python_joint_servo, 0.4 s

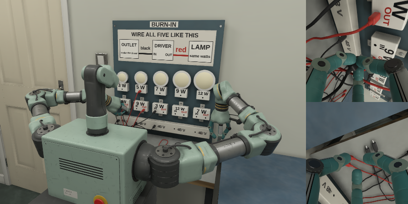R joints 97 55 -73 96 -141 138 42, 509 -349 133, 12 -1 -99, -60 80 -8, 24, tips 0 -20 147, 17 10 147, -17 10 147. L joints 105 56 -91 124 -142 68 76, 576 181 174, 77 -32 -55, 64 38 67, 5, tips 0 7 143, 10 -4 144, -12 -4 145. Torso joints 196. Base. Camera -505 -367 583, 91 32 -28, 34 -94 2
right.servo_j([1.698, 0.959, -1.270, 1.676, -2.459, 2.409, 0.728])
right.gripper.move(0.024)
right.move_thumb(0.000, -0.020, 0.147)
right.move_index(0.017, 0.010, 0.147)
right.move_middle(-0.017, 0.010, 0.147)
left.servo_j([1.826, 0.977, -1.593, 2.171, -2.472, 1.186, 1.334])
left.gripper.move(0.005)
left.move_thumb(0.000, 0.007, 0.143)
left.move_index(0.010, -0.004, 0.144)
left.move_middle(-0.012, -0.004, 0.145)
torso.move(0.196)
base.move(0.000, 0.000, 0.000)

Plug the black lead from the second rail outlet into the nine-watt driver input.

right.servo_j([1.699, 0.960, -1.270, 1.678, -2.459, 2.409, 0.728])
left.servo_j([1.802, 0.855, -1.597, 2.031, -2.497, 1.167, 1.345])
left.gripper.move(0.004)
left.move_thumb(0.000, -0.004, 0.136)
left.move_index(-0.012, 0.007, 0.129)
left.move_middle(0.012, 0.007, 0.130)
